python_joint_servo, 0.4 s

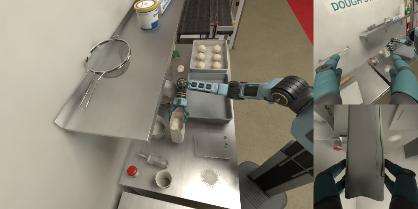R joints -11 43 47 68 -84 94 2, 383 -550 217, 62 59 -51, -69 72 0, 70, tips 19 -44 131, 19 42 131, -19 42 132, -19 -44 132. L joints 22 65 40 98 -41 93 -140, 359 351 674, 37 -92 -12, -88 -30 -36, 112, tips 19 66 131, 19 -66 131, -19 -66 131, -19 66 131. Torso joints 934. Camera 668 -130 1050, -23 -57 -79, -83 54 -14
right.servo_j([-0.187, 0.749, 0.816, 1.185, -1.468, 1.637, 0.032])
right.gripper.move(0.070)
right.move_thumb(0.019, -0.044, 0.131)
right.move_index(0.019, 0.042, 0.131)
right.move_middle(-0.019, 0.042, 0.132)
right.move_ring(-0.019, -0.044, 0.132)
left.servo_j([0.390, 1.141, 0.697, 1.719, -0.718, 1.626, -2.436])
left.gripper.move(0.112)
left.move_thumb(0.019, 0.066, 0.131)
left.move_index(0.019, -0.066, 0.131)
left.move_middle(-0.019, -0.066, 0.131)
left.move_ring(-0.019, 0.066, 0.131)
torso.move(0.934)

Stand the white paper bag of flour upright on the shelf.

right.servo_j([-0.257, 0.729, 0.960, 1.515, -1.424, 1.680, 0.336])
right.gripper.move(0.055)
right.move_thumb(0.018, -0.023, 0.129)
right.move_index(0.019, 0.009, 0.125)
right.move_middle(-0.019, 0.009, 0.125)
right.move_ring(-0.019, -0.011, 0.126)
left.servo_j([0.387, 1.136, 0.703, 1.717, -0.719, 1.632, -2.436])
